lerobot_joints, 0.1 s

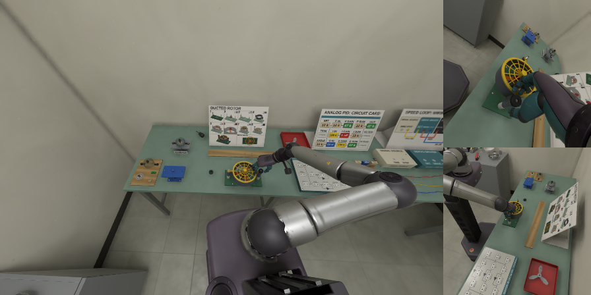R joints 85 79 60 101 141 -49 90, 401 -168 116, 0 0 -100, 27 96 0, 36, tips 14 22 124, 26 70 125, 4 74 126, -10 42 58, -22 41 52. Torso joints 842. Base. Head -10 52. Camera 15 138 901, 61 -11 -79, -17 -99 0
{"j1.pos": 84.7, "j2.pos": 78.7, "j3.pos": 59.9, "j4.pos": 101.4, "j5.pos": 141.0, "j6.pos": -49.2, "j7.pos": 90.0, "grip.pos": 37, "thumb_x.pos": 14.3, "thumb_y.pos": 21.6, "thumb_z.pos": 124.2, "index_x.pos": 25.8, "index_y.pos": 70.1, "index_z.pos": 125.1, "middle_x.pos": 4.0, "middle_y.pos": 74.1, "middle_z.pos": 125.6, "ring_x.pos": -9.8, "ring_y.pos": 41.6, "ring_z.pos": 57.7, "little_x.pos": -21.8, "little_y.pos": 40.5, "little_z.pos": 51.9, "t1.pos": 842.3, "forward.pos": 0.0, "left.pos": 0.0, "turn_left.pos": 0.0, "pan.pos": -9.9, "tilt.pos": 52.0}

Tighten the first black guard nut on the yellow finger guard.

{"j1.pos": 76.2, "j2.pos": 82.0, "j3.pos": 62.2, "j4.pos": 91.8, "j5.pos": 137.8, "j6.pos": -69.9, "j7.pos": 69.9, "grip.pos": 37, "thumb_x.pos": 15.3, "thumb_y.pos": 21.6, "thumb_z.pos": 124.2, "index_x.pos": 23.8, "index_y.pos": 71.1, "index_z.pos": 125.1, "middle_x.pos": 5.7, "middle_y.pos": 72.8, "middle_z.pos": 125.5, "ring_x.pos": -9.8, "ring_y.pos": 40.6, "ring_z.pos": 60.7, "little_x.pos": -21.8, "little_y.pos": 39.5, "little_z.pos": 54.9, "t1.pos": 842.3, "forward.pos": 0.0, "left.pos": -0.1, "turn_left.pos": 0.0, "pan.pos": -9.8, "tilt.pos": 51.8}
